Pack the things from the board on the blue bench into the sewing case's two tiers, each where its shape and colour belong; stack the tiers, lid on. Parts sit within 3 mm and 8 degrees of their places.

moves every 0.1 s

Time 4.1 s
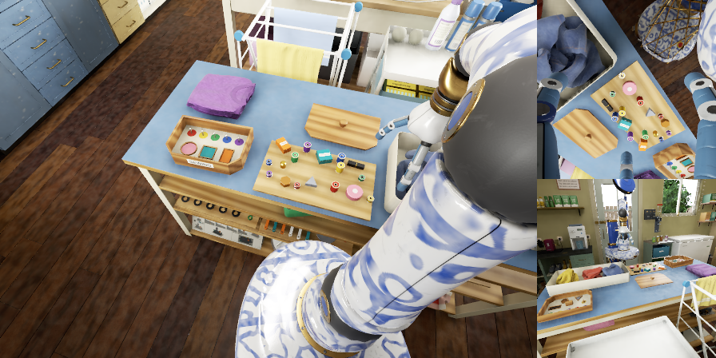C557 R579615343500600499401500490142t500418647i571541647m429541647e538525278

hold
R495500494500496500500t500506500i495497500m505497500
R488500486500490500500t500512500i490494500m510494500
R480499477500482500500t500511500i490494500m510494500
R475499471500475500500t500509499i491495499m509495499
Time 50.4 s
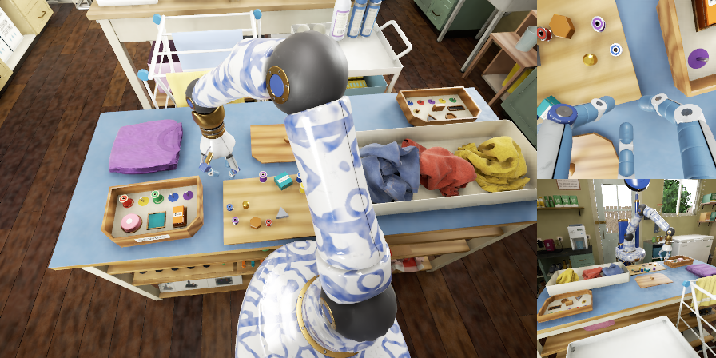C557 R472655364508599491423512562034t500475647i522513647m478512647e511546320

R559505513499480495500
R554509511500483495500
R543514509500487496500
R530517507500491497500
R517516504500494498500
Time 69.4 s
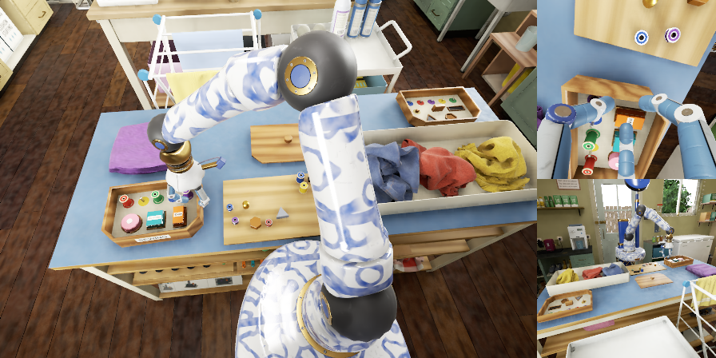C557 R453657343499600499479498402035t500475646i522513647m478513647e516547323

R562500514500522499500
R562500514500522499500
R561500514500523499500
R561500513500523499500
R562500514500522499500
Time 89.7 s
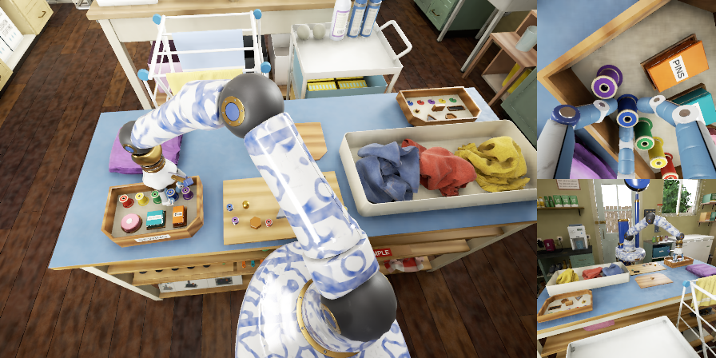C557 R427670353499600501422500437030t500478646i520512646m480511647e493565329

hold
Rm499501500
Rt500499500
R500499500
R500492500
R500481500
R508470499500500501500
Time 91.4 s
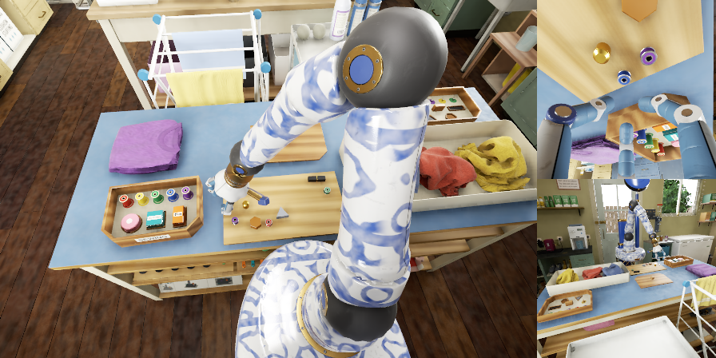C557 R469663343466593515423481440034t500475646i521513646m478513647e528536312

hold
hold
hold
R500500500
R500506501
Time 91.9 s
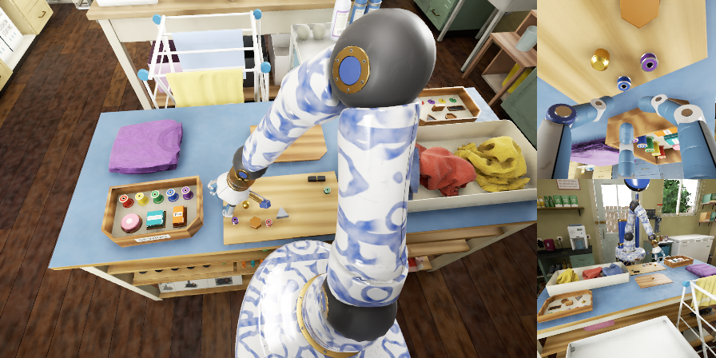C557 R470664343466593515422481440034t500475646i521513646m478513647e527536312

R500516503
R499522504
R499520502501500500500
R500513500
hold
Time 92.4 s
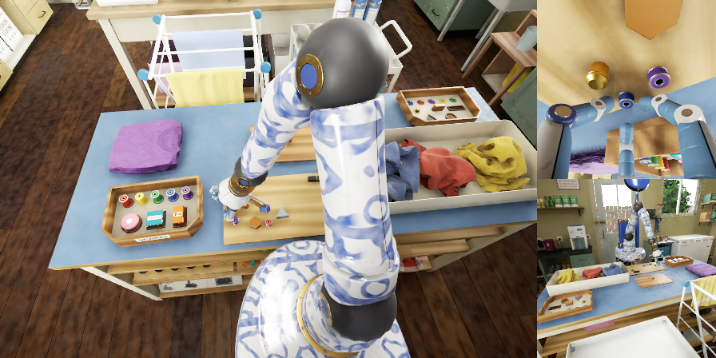C557 R469673344466593515423481439034t500475646i521513646m478513647e518540316

R501501501500500500500
hold
R500500500
Rt500505500i496497500m505497500
Rt500510500i491494500m510494500
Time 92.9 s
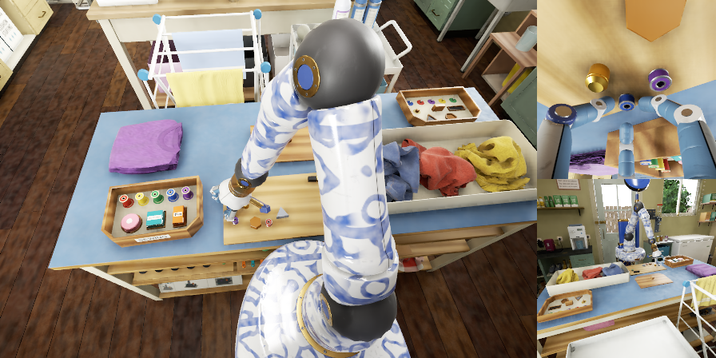C557 R469673344466593515423481439032t500476646i521512646m479512647e518541317

Rt500502499i497498499m504498498
Rt500505498i493496497m508496496
Rt500507496i490493494m509495494
Ri491494496m508495496
Rt500507497i493493496m505497498
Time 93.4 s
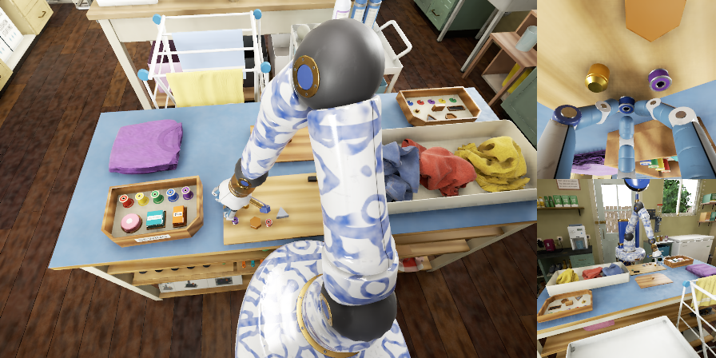C557 R469674344466593515423481439015t500482645i513511645m492505642e518541317

Ri495492497
Rt500508497
Ri496491497
hold
R500494500
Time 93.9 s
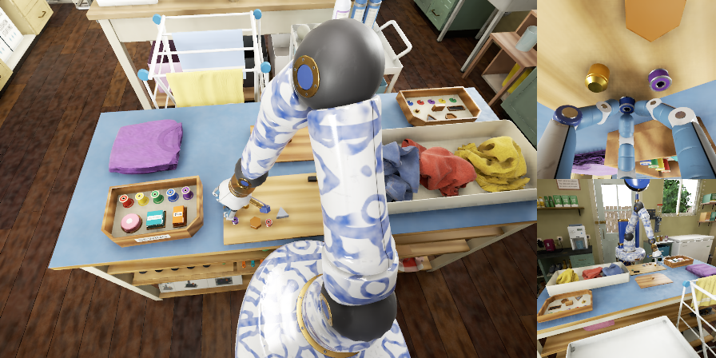C557 R469674344466593515423481439013t500482645i514511645m493504641e518541317

R500484500
R504474506
R511469518500502500500t500507497i494490496
R519472534500503500500
R525482545500504500500
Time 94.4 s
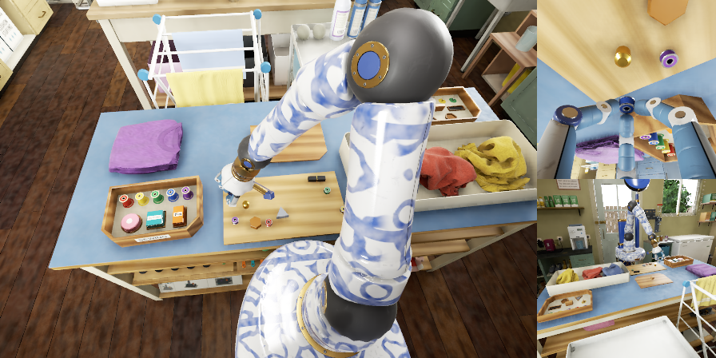C557 R474661351467593516421482441013t500482645i515510646m493504641e535538315

R528492551500505500500
R529498554501506500500
R530499554501507499500
R530500554501508499500
R530500554501508499500
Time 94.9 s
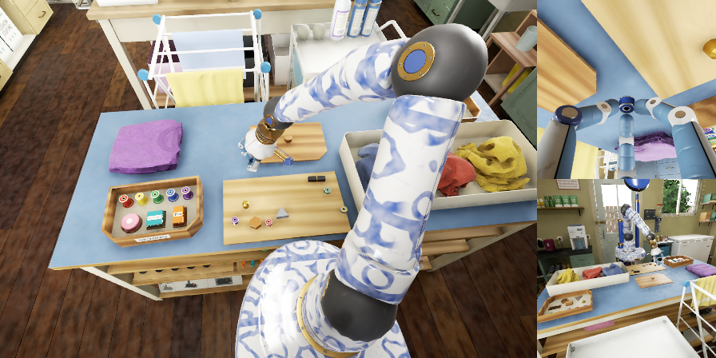C557 R489659379470593520415483450013t500482645i515510646m493504641e550546323

R530500554501508499500
R529500553501508499500
R529500553502508499500
R529500553502507499500
R529499554501507498500
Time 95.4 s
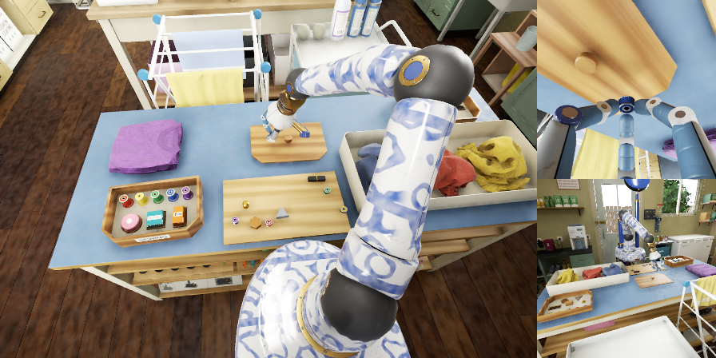C557 R505659406474593525409484462013t500482645i515510646m493504641e557558332

R529500554501507498500i494490495
R529500554502508499500
R529500553502507499500
R529499553501506499500
R526500550501505499500
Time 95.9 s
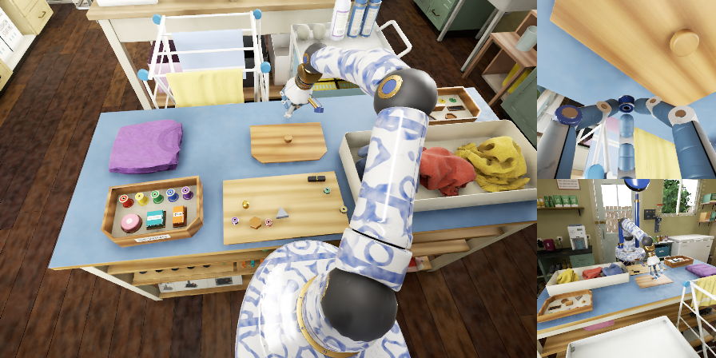C557 R521659434479594527405486473014t500482645i516509646m493504641e556575343

R522500544502505499500
R517500533
R511500523501502499500
R506501513
R501500506
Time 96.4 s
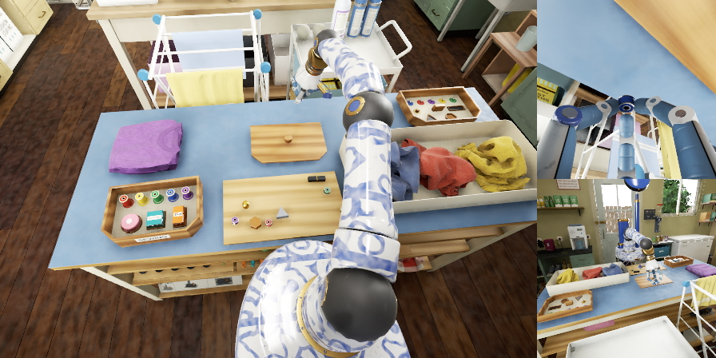C557 R529660449481594529403487478014t500482645i516509646m493504641e549592350

hold
hold
hold
B500498500
B500493500
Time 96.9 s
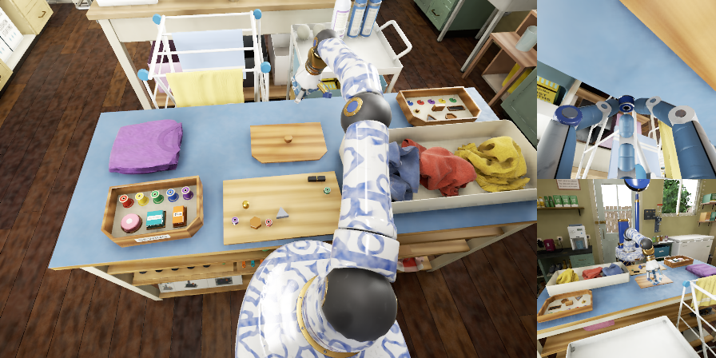C557 R529660449481594529403488478014t500482645i516509646m493504641e548592351

R500500500 B500486500
B500479500
B501471500
B501464500
B501458500
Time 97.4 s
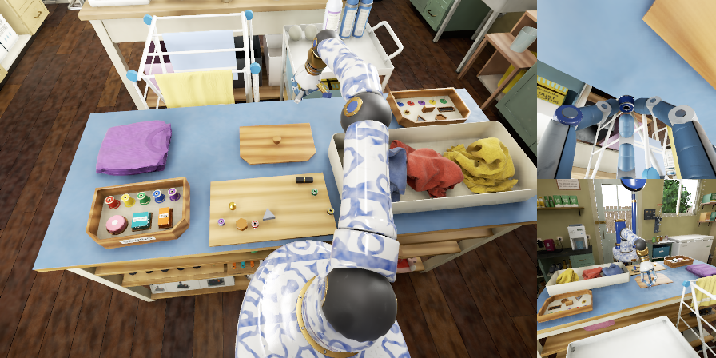C557 R529660449481594530403488478014t500482645i516509646m493504641e548592351

B500453500
B501448501
B501444501
B501440500
Rt500506497i492492495 B501438500
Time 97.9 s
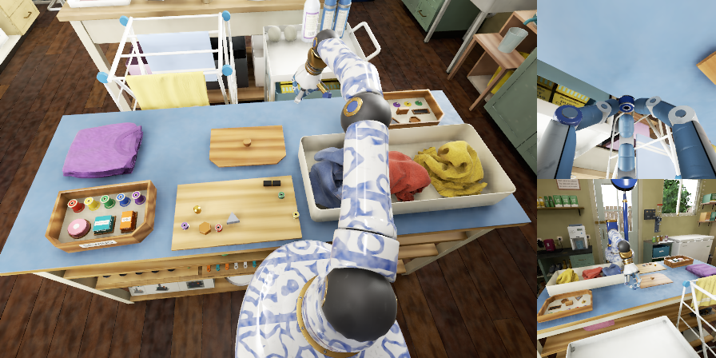C557 R529660449481594529403488478014t500482645i516509646m493504641e548592350

B501435500
B501436500
B501436500
B501437501
B501438501
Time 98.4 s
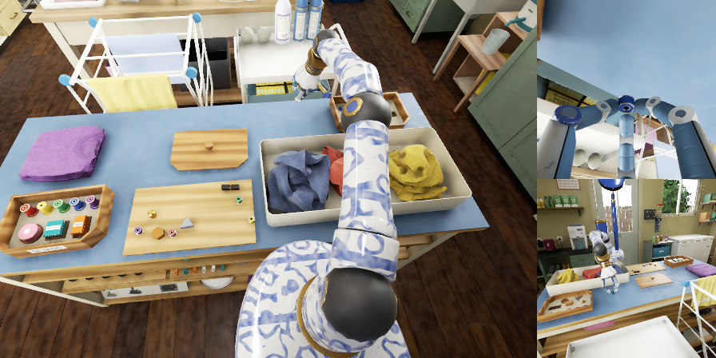C557 R529660449481594529403488478014t500482645i516509645m493504641e548592351

B501442500
B501446500
B501451500
B501455500
B500462500
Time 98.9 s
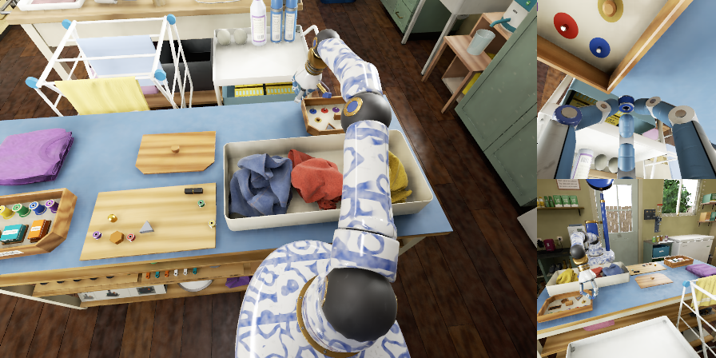C557 R529660449481594529403488478014t500482645i516509645m493504641e548592350

B500468500
B500476500
B501483500
B500490500
hold
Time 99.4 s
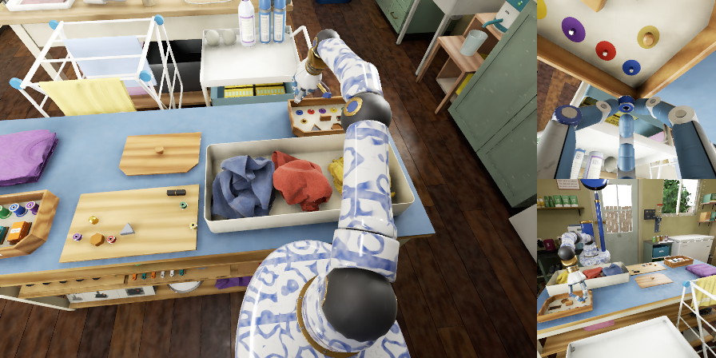C557 R529660449481594529403488478014t500482645i516509645m493504641e548592350

hold
hold
hold
hold
hold
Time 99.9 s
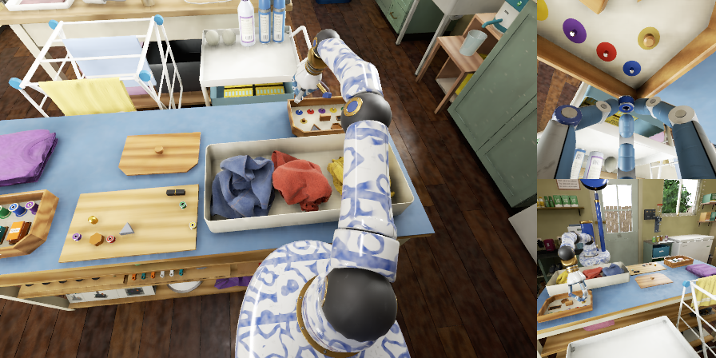C557 R529660450481594530403488478014t500482645i516509645m493504641e548592351

R502505495500500502500
R503511490500500504500
R504518491
R501522496
R500521499
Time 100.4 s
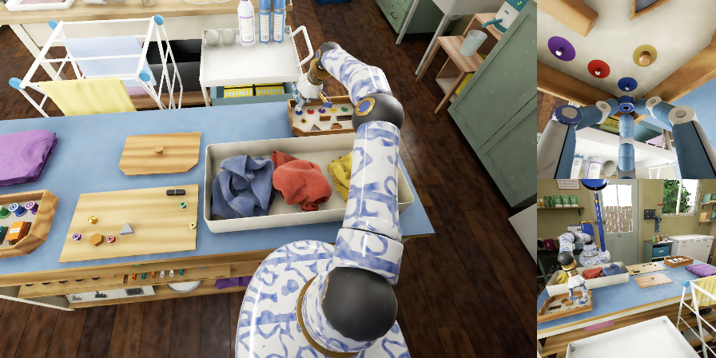C557 R530668447478593529404484478014t500482645i516509645m493504641e554591349

R500514500
R500506500
hold
hold
hold
R500500500499500500500
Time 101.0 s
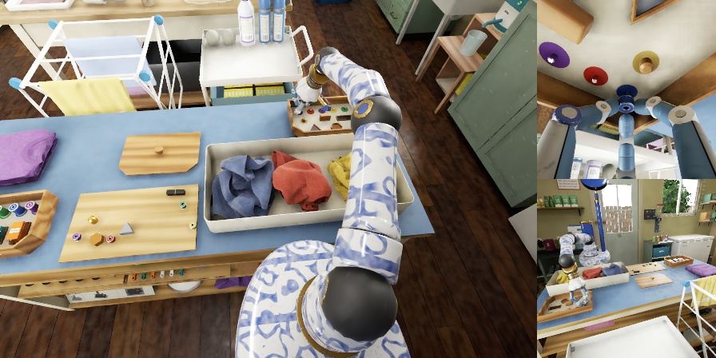C557 R530670447478593529404484478014t500482645i516509645m493504641e553593350

R500501500
R499503500
R500504500
R500505500
R500505500
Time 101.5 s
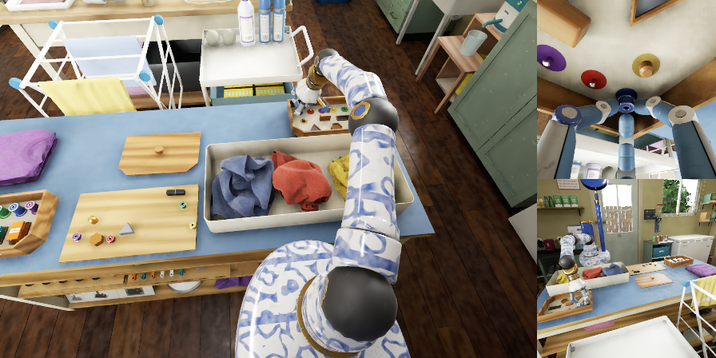C557 R530672447478593529404484478014t500482645i516509645m493504641e553595350

R500504500
R501504500
R501504500
hold
hold
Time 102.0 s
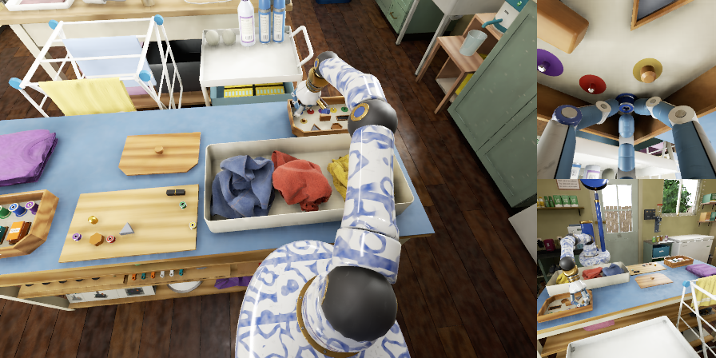C557 R530674447478593529404484478013t500482645i515509645m493504641e553596350

hold
Rt500496500i502501500m498501502
Rt500497499
Rt500497499i503501500
Rt500497500i503501500m498501502
